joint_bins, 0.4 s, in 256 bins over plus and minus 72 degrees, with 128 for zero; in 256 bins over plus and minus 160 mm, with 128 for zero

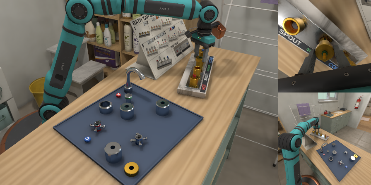R joints -2 18 80 0 82 -32, 842 32 83, 0 0 -100, -57 82 0, 45. Base. Camera 567 -1078 652, -2 82 -58, 100 2 -1

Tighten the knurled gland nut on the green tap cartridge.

128 128 128 128 128 213 80 128 128 128
